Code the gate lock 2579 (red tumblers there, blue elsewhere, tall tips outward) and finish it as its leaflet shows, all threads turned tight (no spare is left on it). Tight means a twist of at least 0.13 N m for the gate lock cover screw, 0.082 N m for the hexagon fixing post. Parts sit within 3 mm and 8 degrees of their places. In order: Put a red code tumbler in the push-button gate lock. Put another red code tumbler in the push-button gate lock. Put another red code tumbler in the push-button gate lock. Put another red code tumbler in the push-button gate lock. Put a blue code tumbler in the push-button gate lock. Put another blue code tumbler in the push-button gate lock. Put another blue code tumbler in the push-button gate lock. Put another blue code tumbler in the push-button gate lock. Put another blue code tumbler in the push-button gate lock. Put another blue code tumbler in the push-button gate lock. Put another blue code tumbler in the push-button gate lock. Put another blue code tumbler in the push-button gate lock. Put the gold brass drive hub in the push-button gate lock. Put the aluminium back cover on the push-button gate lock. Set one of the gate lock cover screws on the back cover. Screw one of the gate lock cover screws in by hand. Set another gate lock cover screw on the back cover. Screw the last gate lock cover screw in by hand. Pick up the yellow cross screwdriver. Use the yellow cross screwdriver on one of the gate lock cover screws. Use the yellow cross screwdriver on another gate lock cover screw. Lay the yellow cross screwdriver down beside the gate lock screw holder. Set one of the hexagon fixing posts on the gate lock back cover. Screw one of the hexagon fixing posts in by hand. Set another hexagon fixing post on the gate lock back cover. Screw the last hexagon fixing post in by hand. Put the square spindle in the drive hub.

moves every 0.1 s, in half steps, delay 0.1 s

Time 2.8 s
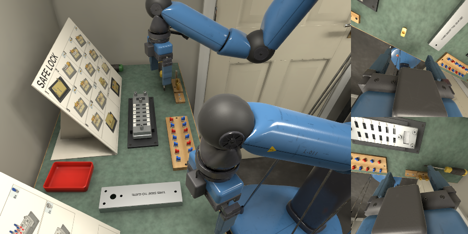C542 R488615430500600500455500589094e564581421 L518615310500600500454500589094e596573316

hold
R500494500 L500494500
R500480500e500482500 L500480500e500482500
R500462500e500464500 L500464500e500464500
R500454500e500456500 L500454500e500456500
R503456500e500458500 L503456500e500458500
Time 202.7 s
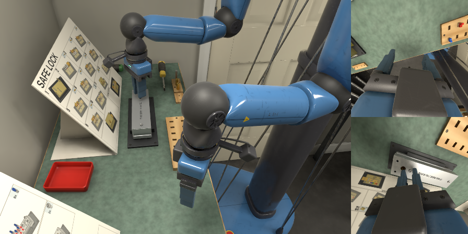C542 R472624419500600500563500422019e546575452 L513619324500600500537500593075e585574355

R532494583500452500500
R535498589500448500500
R534500591501448499500
R532500589501448499500
R532500586500448500500
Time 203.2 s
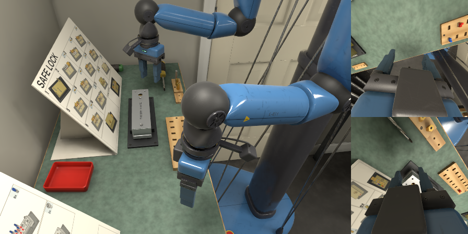C542 R481623443500600500591500459047e560576457 L513619324500600500537500593075e585574355

R532502586501450501500
R528502579503454500500
R523502565503460500500
R516510544501468499500
R508516523501478499500
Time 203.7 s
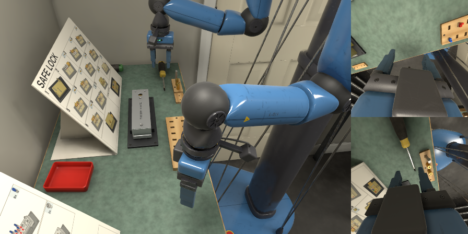C542 R489623463500600500600500502047e567575455 L513619324500600500537500593075e585574355

R503516508501486501500
R500510503501492501500
hold
hold
R500500500
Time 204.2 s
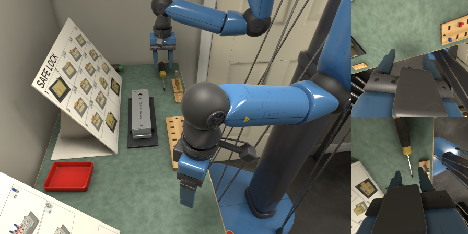C542 R489626465500600500599500512047e568575455 L513619324500600500537500593075e585574355

hold
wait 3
R499508521
R496516544
R493522561
R491526574
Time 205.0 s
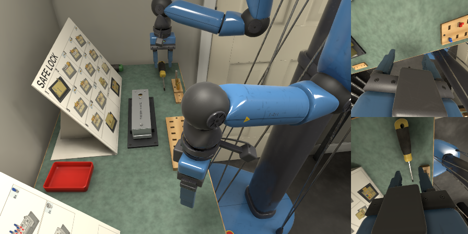C542 R488629474500600500599500512047e566575454 L513619324500600500537500593075e585574355

R491532571
R494536559
R497538540
R497540520
R499538507
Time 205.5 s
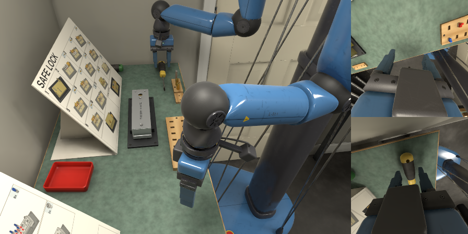C542 R487640487500600500599500512047e560576455 L513619324500600500537500593075e585574355

R501532501
R500518500
R500506500500502500500
hold
R500500500500500500460
